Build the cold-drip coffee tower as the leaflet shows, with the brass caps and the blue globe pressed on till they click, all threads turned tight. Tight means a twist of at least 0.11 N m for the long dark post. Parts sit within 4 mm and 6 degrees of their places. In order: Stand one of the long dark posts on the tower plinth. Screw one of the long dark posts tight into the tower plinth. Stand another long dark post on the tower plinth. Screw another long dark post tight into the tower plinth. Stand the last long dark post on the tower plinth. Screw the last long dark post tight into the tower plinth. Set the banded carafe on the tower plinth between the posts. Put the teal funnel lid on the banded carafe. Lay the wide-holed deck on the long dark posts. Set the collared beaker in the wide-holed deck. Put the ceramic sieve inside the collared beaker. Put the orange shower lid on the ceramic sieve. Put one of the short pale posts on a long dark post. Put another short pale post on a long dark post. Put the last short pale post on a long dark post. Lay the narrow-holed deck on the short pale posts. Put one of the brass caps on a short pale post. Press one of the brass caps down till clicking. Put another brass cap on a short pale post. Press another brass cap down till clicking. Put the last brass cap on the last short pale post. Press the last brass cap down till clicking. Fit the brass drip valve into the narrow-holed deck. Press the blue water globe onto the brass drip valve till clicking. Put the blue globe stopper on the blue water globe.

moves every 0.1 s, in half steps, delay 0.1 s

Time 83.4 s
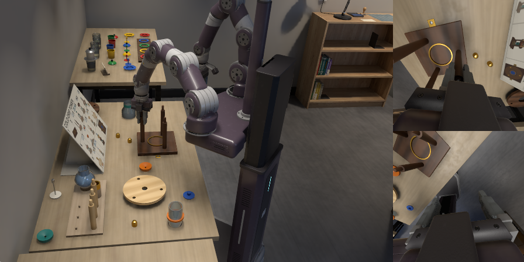C531 R513703680500600500547500588094e541585660 L444739663500600502403499523021e470630623

L502504499499610503500
L502504499499610503500
L502504499499610503500
L502504499499610503500
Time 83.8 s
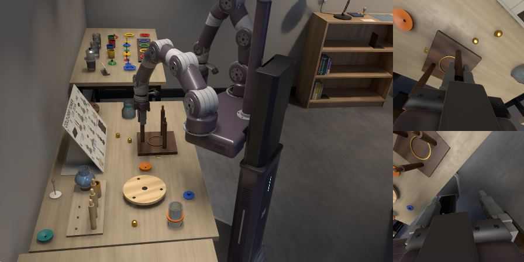C531 R513703680500600500547500588094e541585660 L444739663500600501460499592021e470630623

L502504499499612503500
L502504499499610503500
L503504498501610502500
L503504498501610502500
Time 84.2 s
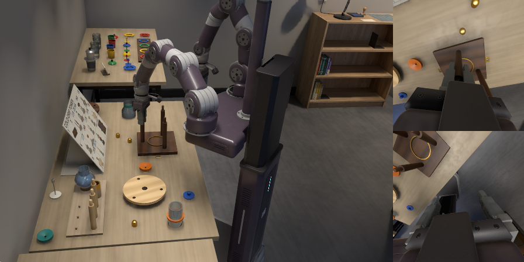C531 R513703680500600500547500588094e541585660 L444739663500600501541499591021e470630624

L503504498499610503500
L503504496499610503500
L503504496501610502500
L503504496499608503500
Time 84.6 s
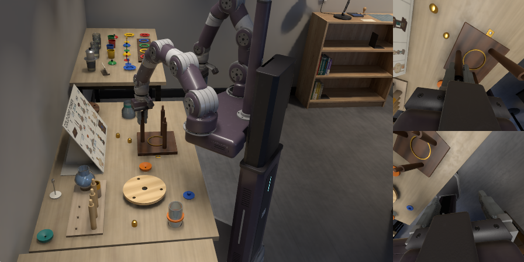C531 R513703680500600500547500588094e541585660 L444739664500600501595500532021e471630624

L501504497499610503500
L501504497499610503500
L500504496499610503500
L500506496499610503500
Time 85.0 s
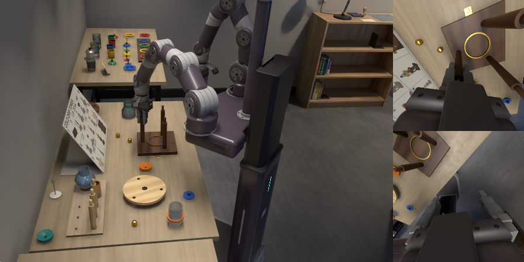C531 R513703680500600500547500588094e541585660 L444739664500600501588501453021e471630624

L500506496499610503500
L498506497499610503500
L498506497499610503500
L499506498500610504500
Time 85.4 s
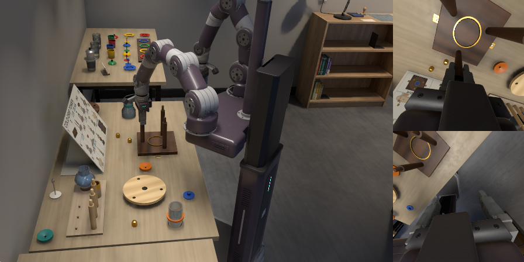C531 R514703680500600500547500588094e541585660 L444739663500600501525501403021e470630624

L499506498499610503500
L499506498501610502500
L499506498501604502500
L499504498501566502500
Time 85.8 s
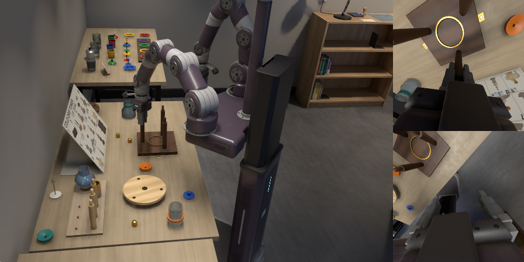C531 R513703680500600500547500588094e541585660 L444739663500600501447501415021e471630624

hold
hold
L500504500
L500506500501500502510
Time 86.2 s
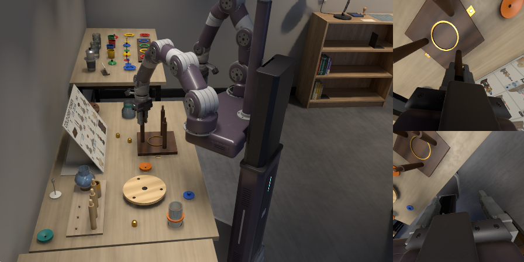C531 R513703680500600500547500588094e541585660 L444739663500600501432501427021e471630624

L500506500501500502508
L500500500500492500500
L501496497500454500500
L501496497500414500500
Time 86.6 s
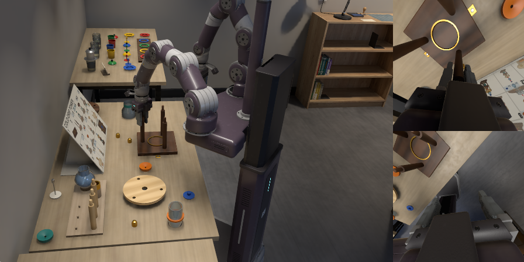C531 R513703680500600500547500588094e541585660 L444740663500600501433500426029e471631624

L501498497503394501500
L501498497503390501500
L501498497500390500500
L500498500500390500500
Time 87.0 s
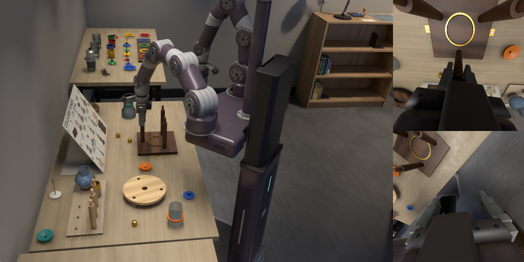C531 R513703680500600500547500588094e541585660 L444740663499600501511501401029e471630624

L502500499502388499500
L502500499502390499500
L501498497502390499500
L501498497502390499500
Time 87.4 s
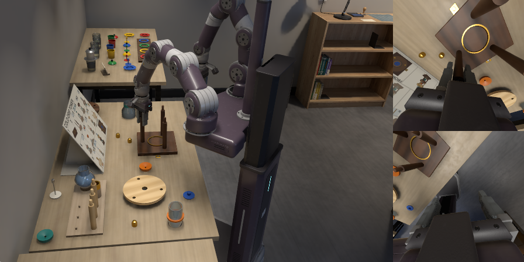C531 R513703680500600500547500588094e541585660 L444740663499600501574502433029e471631624

L501498497500390500500
L501498497500390500500
L502498499502388499500
L502498499502390499500
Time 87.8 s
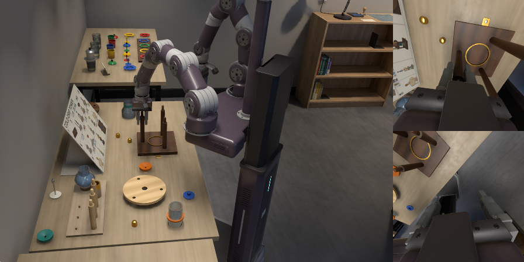C531 R513703680500600500547500588094e541585660 L444740663499600501598501521029e471631624

L501498497502390499500
L501498497502390499500
L501498497502390499500
L502500499502390499500
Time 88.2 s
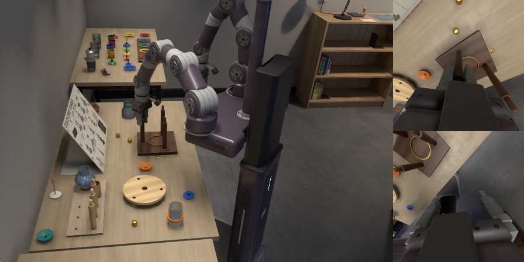C531 R513703680500600500547500588094e541585660 L444740663499600501550499587029e471631624

L502500499502388499500
L501498497500390500500
L501498497500390500500
L502498499502398499500
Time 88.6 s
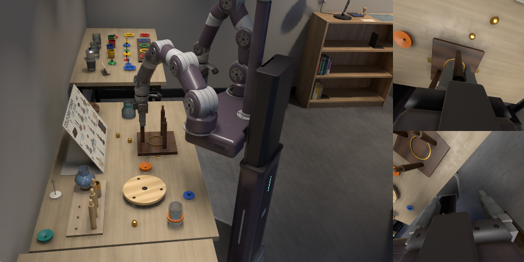C531 R513703680500600500547500588094e541585660 L444740663499600501468499595029e471631624

L500498500502438499500
L499498498500476500500
hold
L502498499501502502471
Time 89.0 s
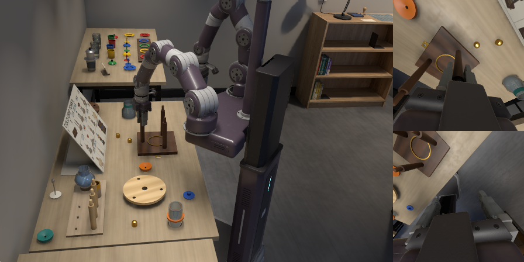C531 R513703680500600500547500588094e541585660 L444740663500600501434499576029e471631624

hold
L501498497500500500500
hold
L501498497500508500500
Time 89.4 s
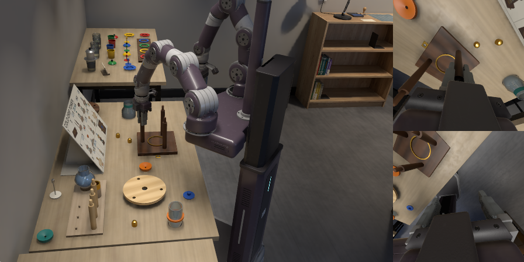C531 R513703680500600500547500588094e541585660 L444740663499600501435499576021e471631624

L501498497500546500500
L501498497500588500500
L501498497500608500500
L499498498500610500500
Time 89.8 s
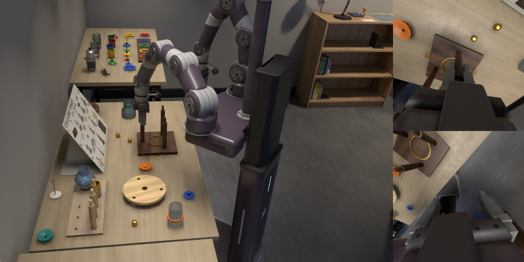C531 R513703680500600500547500588094e541585660 L444740663499600501475499597021e471631624

L499498498500610500500
L500498500498610501500
L500498500499610503500
L499498498501610502500
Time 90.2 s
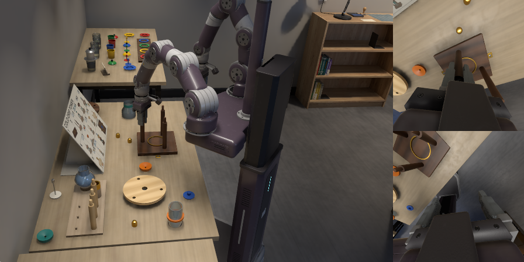C531 R513703680500600500547500588094e541585660 L444740663500600501545499589021e471631624

L500498500498610501500
L500498500499612503500
L500498500501612502500
L500498500499610503500
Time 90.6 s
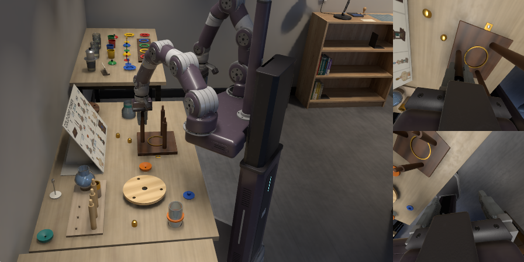C531 R513703680500600500547500588094e541585660 L444740663500600501599500515021e471631624

L500498500499610503500
L500498500499612503500
L502498499499610503500
L502498499499610503500
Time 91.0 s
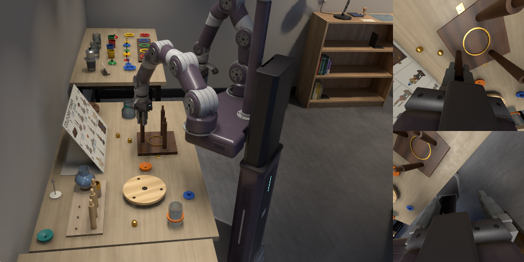C531 R513703680500600500547500588094e541585660 L444740663500600501584500445021e470631624

L502498499499610503500
L502498499499610503500
L502498499501612502500
L502498499501610502500
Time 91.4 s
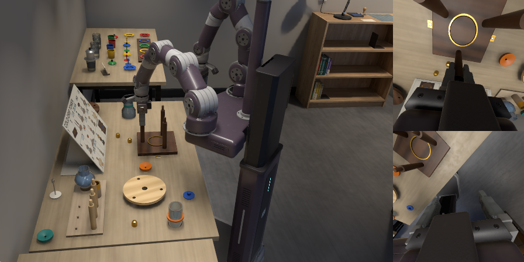C531 R513703680500600500547500588094e541585660 L444740663500600501505501400021e470631624

L502498499501610502500
L502498499501604502500
L502498499501562502500
L502498499501522502500
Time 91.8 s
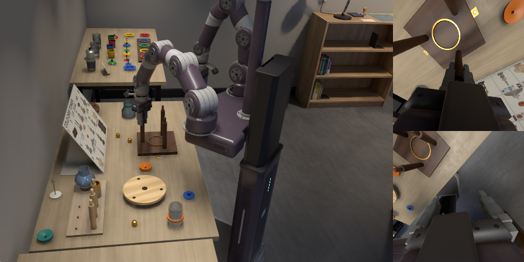C531 R513703680500600500547500588094e541585660 L444740663500600500434500425021e470631624

hold
hold
L501498497501500502510
L501498497501500502508
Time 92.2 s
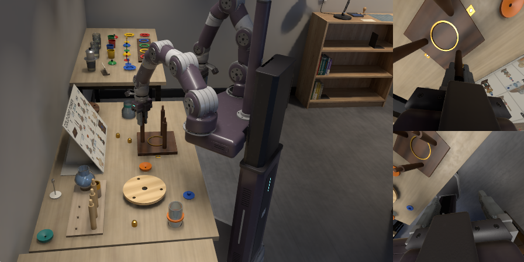C531 R513703680500600500547500588094e541585660 L444740663500600500431500428021e470631624

hold
hold
L500500500501492502500
L502498499501452502500
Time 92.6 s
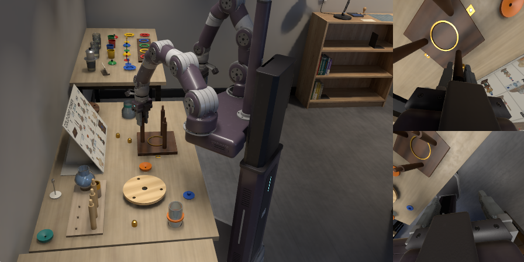C531 R513703680500600500547500588094e541585660 L444740663499600501432500427029e471631624

L501498497502412499500
L501498497502394499500
L501498497500390500500
L502498499500388500500
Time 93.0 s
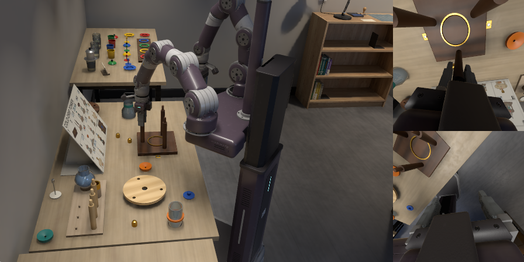C531 R513703680500600500547500588094e541585660 L444740663499600501489501401029e471631624

L502498499502388499500
L501498497502390499500
L501498497500390500500
L501498497500390500500
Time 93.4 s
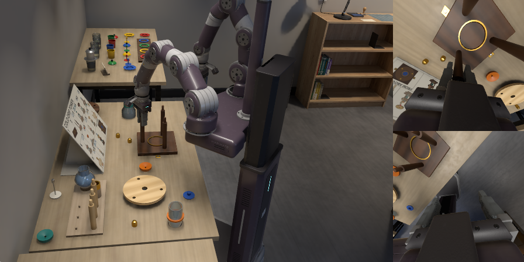C531 R513703680500600500547500588094e541585660 L444740663499600501559501419029e471631624

L500498500502390499500
L500498500502390499500
L501498497500390500500
L501498497500390500500
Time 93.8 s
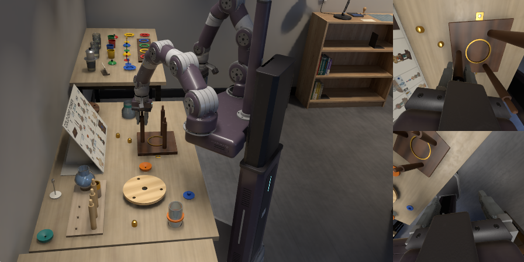C531 R513703680500600500547500588094e541585660 L444740663499600501600501500029e471631624

L501498497502390499500
L501498497502390499500
L502498499502390499500
L502498499502388499500
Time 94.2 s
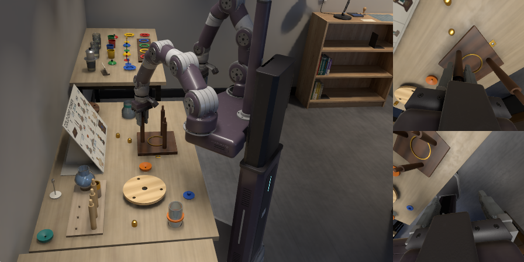C531 R513703680500600500547500588094e541585660 L444740663499600501567500574029e471631624

L501498497500390500500
L501498497500390500500
L500498500502390499500
L500500500503390501500
